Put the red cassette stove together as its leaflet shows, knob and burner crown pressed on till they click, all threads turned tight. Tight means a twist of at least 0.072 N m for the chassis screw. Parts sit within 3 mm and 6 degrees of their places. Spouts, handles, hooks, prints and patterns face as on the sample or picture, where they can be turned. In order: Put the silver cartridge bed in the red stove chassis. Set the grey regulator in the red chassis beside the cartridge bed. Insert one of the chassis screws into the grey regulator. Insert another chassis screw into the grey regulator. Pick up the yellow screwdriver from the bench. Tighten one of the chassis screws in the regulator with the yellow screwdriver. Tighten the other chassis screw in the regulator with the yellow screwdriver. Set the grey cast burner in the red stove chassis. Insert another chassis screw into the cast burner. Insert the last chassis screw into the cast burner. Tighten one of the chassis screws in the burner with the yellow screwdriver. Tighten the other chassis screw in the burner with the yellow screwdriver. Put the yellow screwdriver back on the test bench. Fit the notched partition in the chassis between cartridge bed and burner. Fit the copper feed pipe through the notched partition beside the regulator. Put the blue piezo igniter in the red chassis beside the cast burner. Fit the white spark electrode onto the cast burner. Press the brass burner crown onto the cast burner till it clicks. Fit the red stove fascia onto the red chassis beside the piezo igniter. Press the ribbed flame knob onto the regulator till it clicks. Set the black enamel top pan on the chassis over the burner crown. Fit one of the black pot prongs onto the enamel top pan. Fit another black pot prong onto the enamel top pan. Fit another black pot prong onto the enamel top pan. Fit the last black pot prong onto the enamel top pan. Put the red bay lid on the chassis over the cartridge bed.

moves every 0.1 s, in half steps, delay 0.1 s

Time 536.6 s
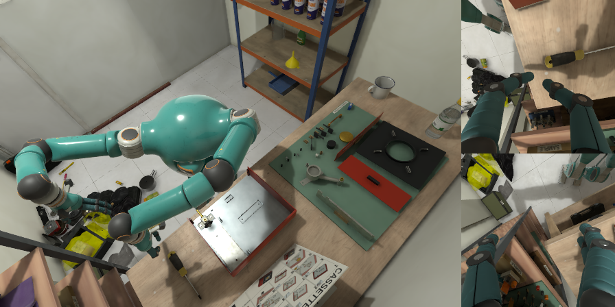C556 R347688320500600500597500525126t500425646i512574647m488574647e301658371 L405712298500600501541501409043t500516646i512485647m488426646e472650330

hold
hold
Rt500508500i500492500m500492500 L503502497500506500500t500516500i500484500m500540502
Rt500512500i500488500m500488500 L506506492500514500500
Rt500511500i500489500m500489500 L512510486500526500500
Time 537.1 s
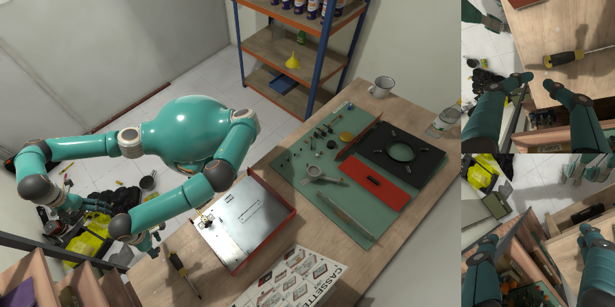C556 R347688321500600500597500525121t500430646i512569647m488569647e301658371 L405712298500600501538501407044t500523646i512478647m488446650e472650329

Rt500509499i500490499m500490499 L519514481500538500500m500514497
Rt500507500i500489500m500489500 L525518475500548500500
Rt500506500i500489500m500489500 L526520470500552500500t500501500i500499500
Rt500506500i500488500m500488500 L526520470500554500500
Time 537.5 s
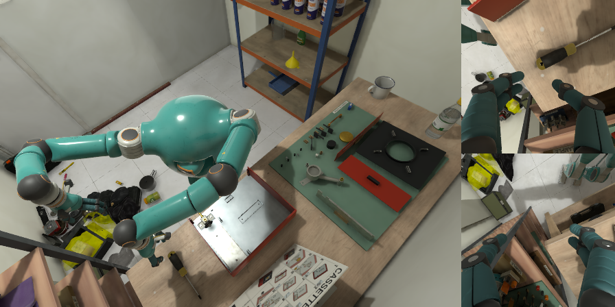C556 R347688320500600500597500525095t500442646i512555647m488555647e301658371 L410716293501600501508501400046t500532646i512470647m488468647e476654327

Rt500507500i500489500m500489500 L526520470498556501500
Rt500507500i500489500m500489500 L526520470499556503500
Rt500508500i500490500m500490500 L527520472501556502500
Rt500509500i500495500m500495500 L526520470500554500500
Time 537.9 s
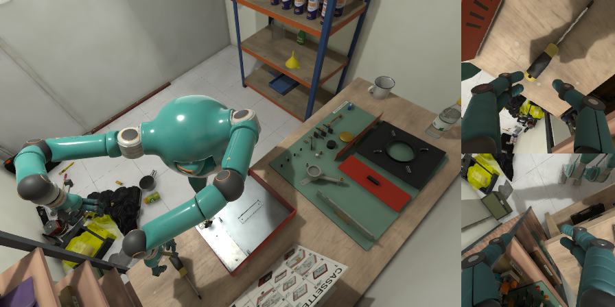C556 R347688320500600500597500525074t500450646i512541647m488541647e301658371 L416720286500600500467500406046t500532646i512469647m488468647e480659325

Rt500509500i500496500m500496500 L526520470500554500500
Rt500509500 L523518474498550501500
Rt500502499i500495499m500495499 L522516478498544501500
Rt500514498i500486498m500486498 L516510484500532500500
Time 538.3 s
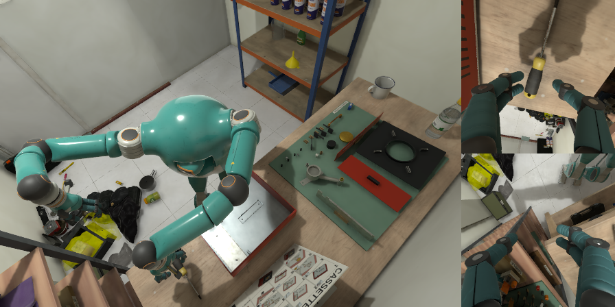C556 R347688320500600500597500525060t500459646i512537647m488537647e301658371 L421724281500600500436500423046t500532646i512469647m488468647e482663324

Rt500505500i500497500m500497500 L510506491500518500500
Rt500501500i500504500m500504500 L503502497500508500500
L500502500
Rt500497500i500505500m500505500
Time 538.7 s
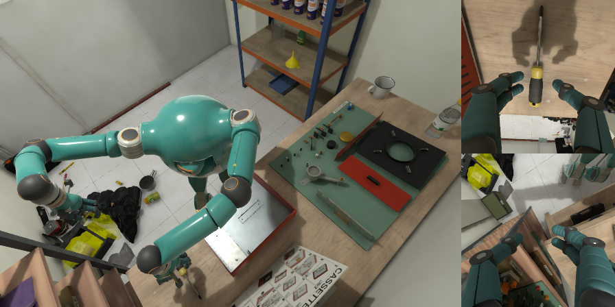C556 R347688320500600500597500525050t500465645i512533646m488533646e301658371 L423725278500600500424500434046t500532646i512469647m488468647e483664323

hold
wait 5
L498498501
hold
hold
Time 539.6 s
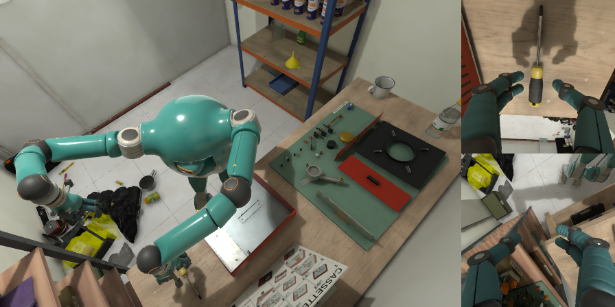C556 R347688320500600500597500525055t500463645i512536646m488536646e301658371 L423725279500600500425500434046t500532646i512469647m488468647e483664323

hold
L501508502500502500500
L499518504
L499532504500502500500
L501540504500502500500
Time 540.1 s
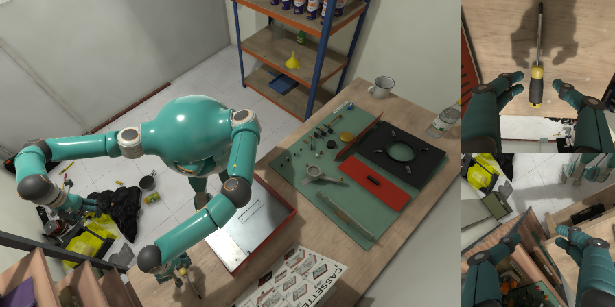C556 R347688320500600500597500525055t500463645i512536646m488536646e301658371 L423728279500600500424500435046t500532646i512469647m488468647e483666323

L501538502
L500532500
L500524500
L500514500
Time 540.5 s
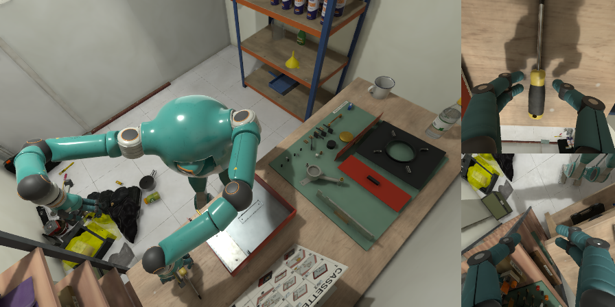C556 R347688320500600500597500525055t500463645i512536646m488536646e301658371 L423736280500600500423500436046t500532646i512469647m488468647e484670322

hold
L500502500
hold
L500500500
Lt500495500i500505500m500504500
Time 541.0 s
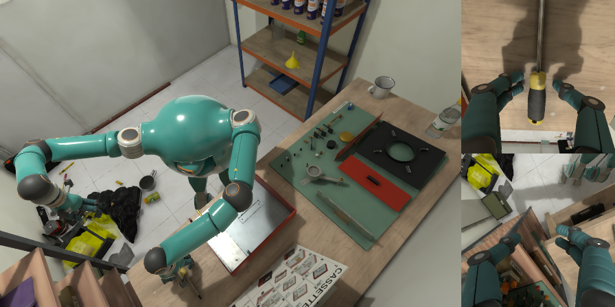C556 R347688320500600500597500525055t500463645i512536646m488536646e301658371 L423737280500600500423500436046t500532646i512469647m488468647e484670322

Lm500505500
Lt500495500i500505500m500505500
Lt500495500i500505500m500505500
Lt500495500i500505500m500505500
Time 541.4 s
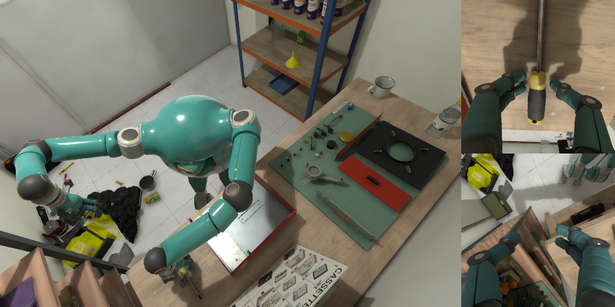C556 R347688320500600500597500525055t500463645i512536646m488536646e301658371 L423737280500600500423500436035t500526646i512475647m488474647e484670322

Lt500495500i500505500m500505500
Lt500495500i500505500m500505500
Lt500495500i500505500m500505500
Lt500495500i500506500m500505500
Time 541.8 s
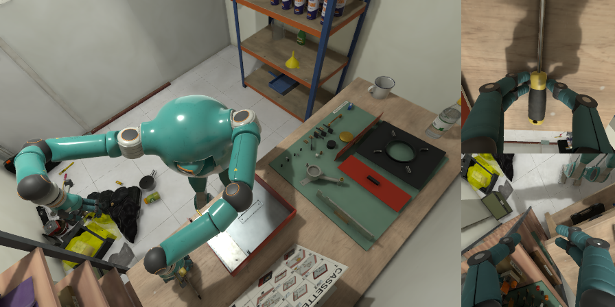C556 R347688320500600500597500525055t500463645i512536646m488536646e301658371 L423737280500600500423500436025t500521646i512480647m488479647e484670322

Lt500500499i500501500m500502500
Lt500488495i500509496m500508497
Lt500476488i500518492m500517493
Lt500468483i500524489m500523490
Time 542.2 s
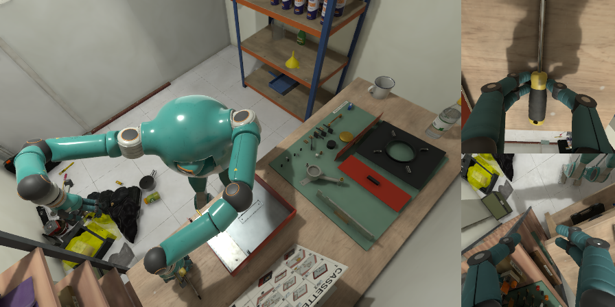C556 R347688320500600500597500525055t500463645i512536646m488536646e301658371 L423737280500600500423500436020t500519645i512482646m488482646e484670322

hold
Lt500471485
Li500524490
hold
R502500499
R512496498497494499500 L500496500
R527490498493486498500 L500492500
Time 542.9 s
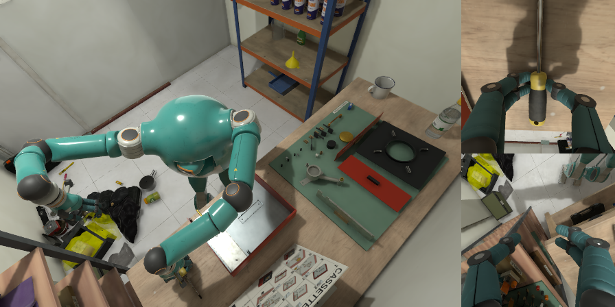C556 R348688320500600500597500526055t500463645i512536646m488536646e302657370 L423737280500600500423500436019t500518645i512482646m488482646e484670322

R551482494488474495500 L500486500
R573472491483462493500 L500478500
R589466490480454490500 L500458500
R596466490479452486500 L502444499
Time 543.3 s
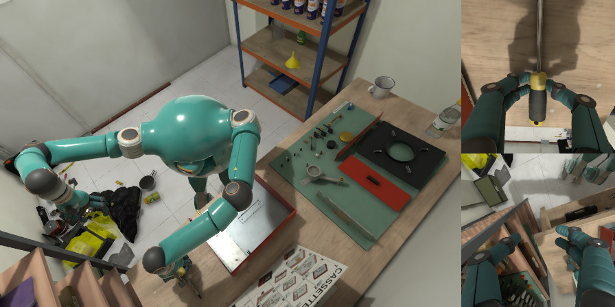C556 R360683319505599489588501547055t500463645i512536646m488536646e305656363 L423733280500600500423500436019t500518645i512482646m488482646e484667322

R597464489480450483500 L503450503501496502500
R599464489482448483500 L508462510506492504500
R599466487483448480500e527488460 L519454521512482511500
R596466486484450478500 L529438531516472516500
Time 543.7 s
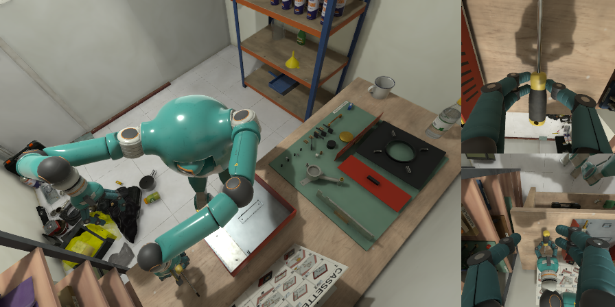C556 R382675316522595480564501577055t500463645i512536646m488536646e311654353 L424723281497600503426500432019t500518645i512482646m488482646e488662323

R597464487488450477500 L538428538519464521500e582468511
R599464487490450476500 L541428543521460525500e591470515
R598466485491450473500 L542432545520458529500e606478522
R596468484495450472500 L543436547518458530500
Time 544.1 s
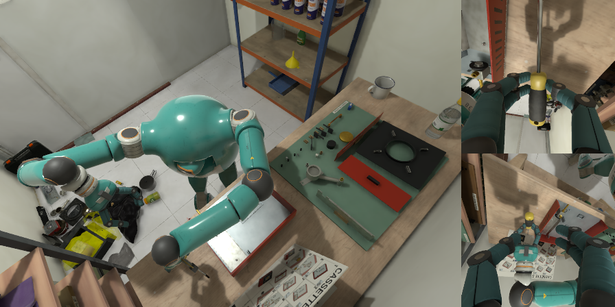C556 R404667313546588485531501595055t500463645i512536646m488536646e319654342 L431707290478597513448500415019t500518645i512482646m488482646e508656327

R590468485498452475500 L543438549514460531500
R580472487500458479500 L543444549512460532500
R558480490501470483500 L543446549511458532500
R536488495501482489500 L541450550507460534500
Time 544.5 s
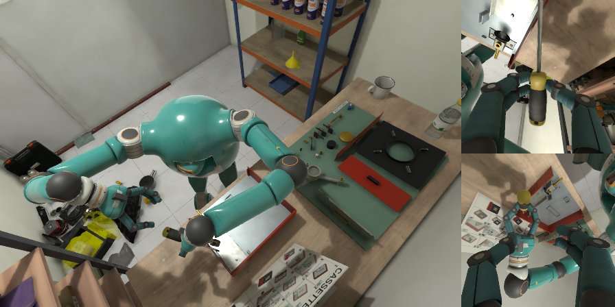C556 R423660310562578502497500600055t500463645i512536646m488536646e330656330 L440694301451587511477499403019t500518645i512482646m488482646e533655338

R515494499 L538456546504462532500
R503498501499498498500 L533464542503466528500
L524476530500476521500
L514486517499488511500
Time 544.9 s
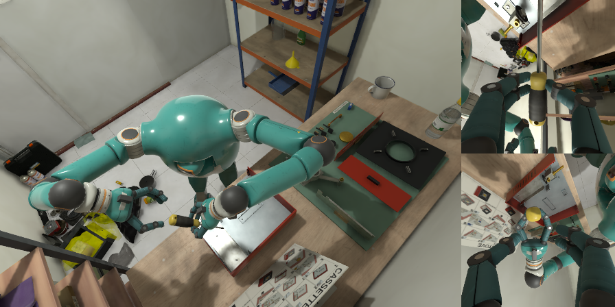C556 R427659310565576506491500600055t500463645i512536646m488536646e332657329 L448685310432573496505500400019t500518645i512482646m488482646e551655353

L506494506501496504500
L501498502
L500500500500500500500
hold
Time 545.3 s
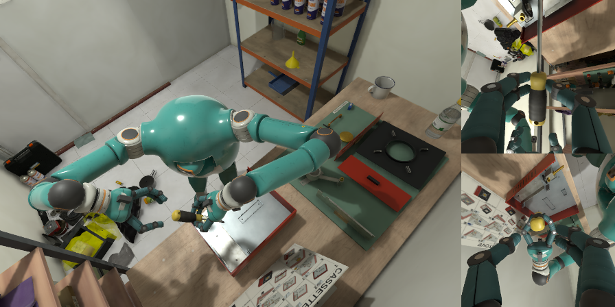C556 R426659309565576506491500600055t500463645i512536646m488536646e332657329 L449683312430571494509500400019t500518645i512482646m488482646e552655355

hold
hold
hold
R508510499499500504500
R516520499501498508500
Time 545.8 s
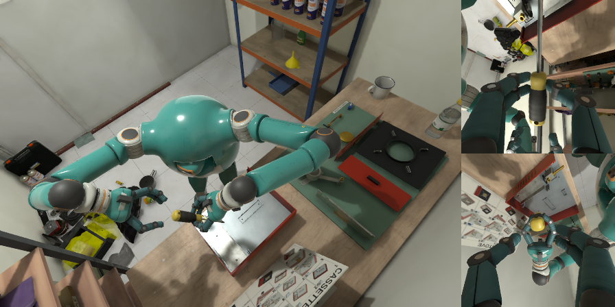C556 R427660309564577505492500600055t500463645i512536646m488536646e333657328 L449683312430571494509500400019t500518645i512482646m488482646e552655355

R525528500501498510500
R528534501501498510500
R528538501
R526536502
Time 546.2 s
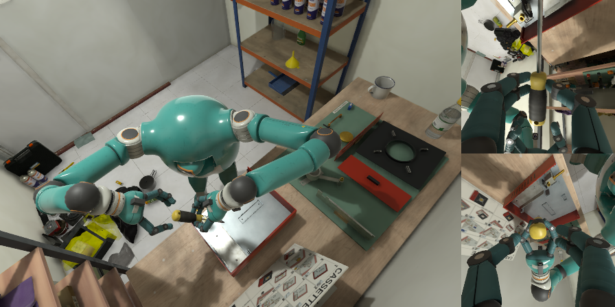C556 R433667309559581507490499599055t500463645i512536646m488536646e337657325 L449683312430571494509500400019t500518645i512482646m488482646e552655355

R522532503
R520526504
R516520503
R509514501 Li500525489
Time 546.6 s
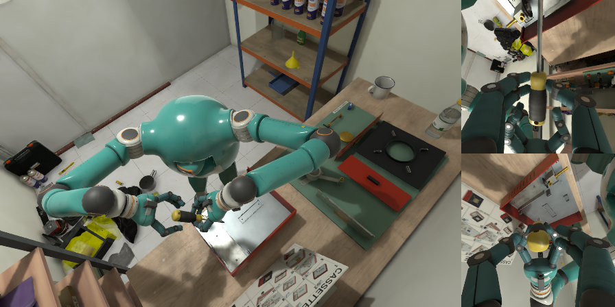C556 R437673310559581507490498599055t500463645i512536646m488536646e339660323 L449683312430571494509500400019t500518645i512482646m488482646e552655355

hold
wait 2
Rt500505500i500495500m500495500
hold
Rt500505500
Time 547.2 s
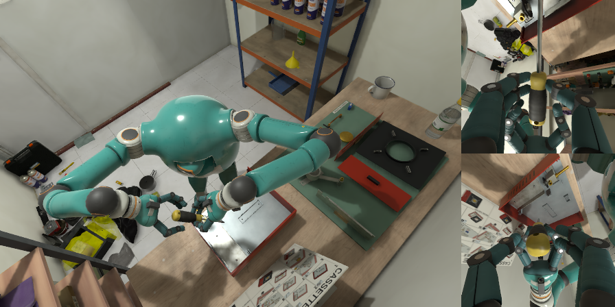C556 R437674310559581507490498600051t500465645i512534646m488534646e339660323 L449683312430571494509500400019t500518645i512482646m488482646e552655355

Rt500505500i500496500m500496500
Rt500505500i500496500m500496500
Rt500505500i500496500m500496500
Rt500505500i500496500m500496500
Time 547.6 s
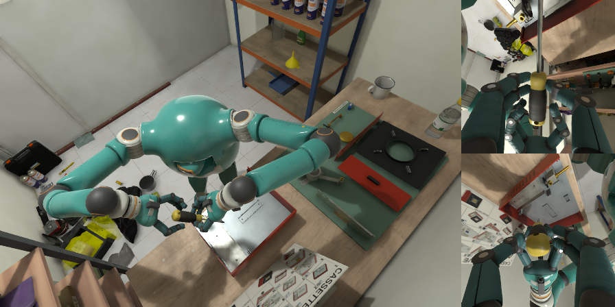C556 R437674310559581507490499600040t500471645i512529646m488529646e339660323 L449683312430571494509500400019t500518645i512482646m488482646e552655355

Rt500505500i500496500m500496500
Rt500504500i500496500m500496500
Rt500505500i500496500m500496500
Rt500499500i500496500m500496500
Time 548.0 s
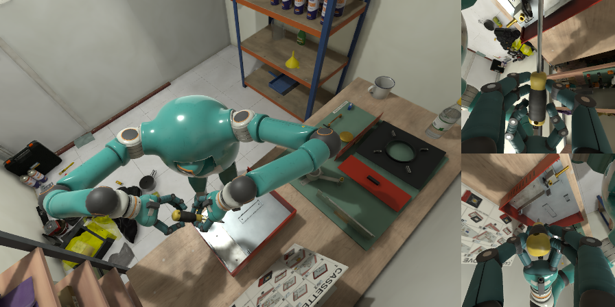C556 R437674310559581507490499600031t500476645i512524646m488524646e339660323 L449683312430571494509500400019t500518645i512482646m488482646e552655355

Ri500496500m500496500
Ri500496500m500501500
Ri500496500
Ri500496500
Rt500501500i500501500m500500501
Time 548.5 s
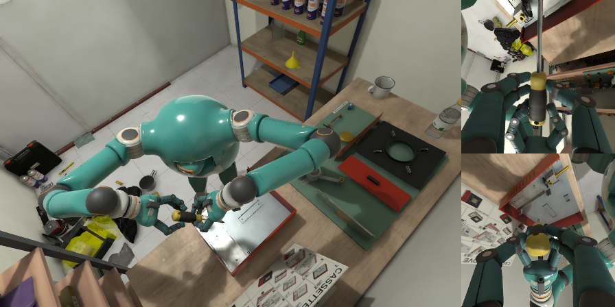C556 R437674310559581507490498599029t500475646i512519647m488524646e339660323 L449683312430571494509500400019t500518645i512482646m488482646e552655355

Rt500513496i500492497m500490498
Rt500521492i500486495m500484495
Rt500519493i500485495
Rt500521491i500483493m500484494
Rt500525489i500480492m500481493
Rt500526488i500479491m500480492
Rt500527487i500478491m500479492
Lt500485494i500513495m500512496
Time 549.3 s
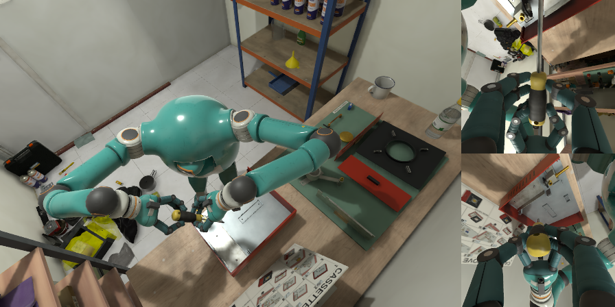C556 R437674310559581507490499599023t500478644i512518646m488520646e339660323 L449683312430571494508500400019t500518645i512482646m488482646e552655355

Lt500499500i500501500m500501500
Lt500501500i500499500m500499500
Lt500502500i500497500m500497500
Lt500503500i500497500m500497500
Lt500508500i500492500m500492500
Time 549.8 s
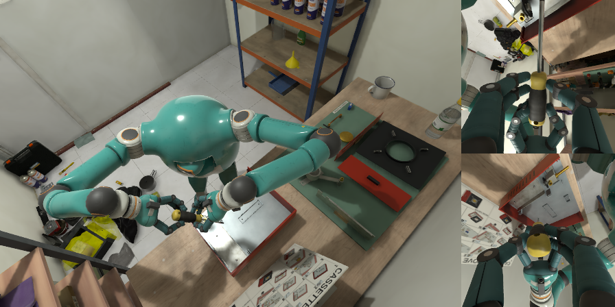C556 R437674310559581507490498599023t500479644i512518646m488520646e339660323 L449683312430571494509500400025t500521645i512479647m488479646e552655355

Lt500510500i500490500m500491500
Lm500492500
hold
Lt500502500
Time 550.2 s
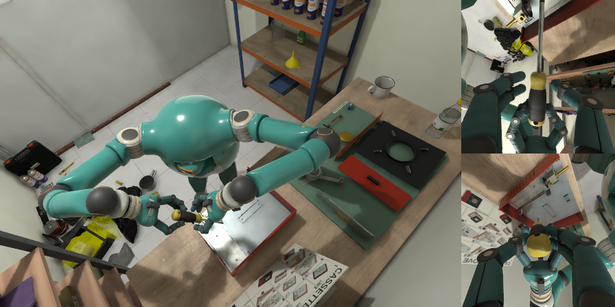C556 R437674310559581507490498599023t500479644i512518646m488520646e339660323 L449683312430571494509500400042t500530645i512471647m488471646e552655355

hold
hold
L504496501
L513488500
L523476501
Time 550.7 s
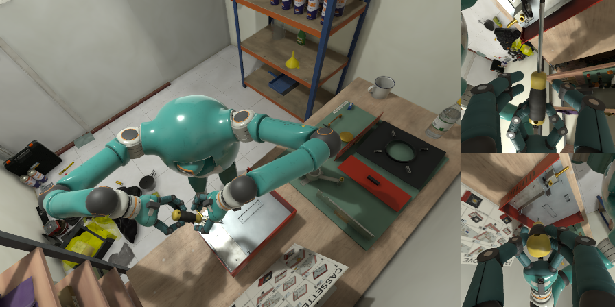C556 R437674310559581507490499600023t500479644i512518646m488520646e339660323 L450682312430571494509500400045t500532645i512469647m488469646e553655356

L532466502
L533464504
L528472503
L515482501
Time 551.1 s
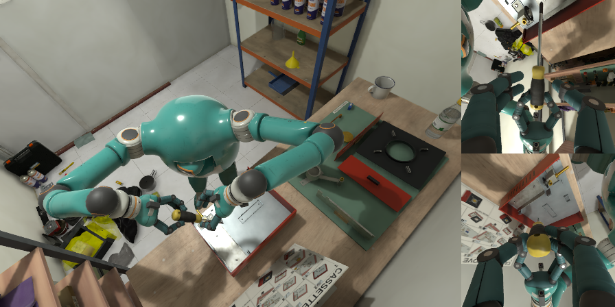C556 R437674310559581507490499600023t500479644i512518646m488520646e339660323 L457675312430571494509500400046t500532645i512469647m488469646e555654360

L506494500
hold
hold
L500500500
B496498502
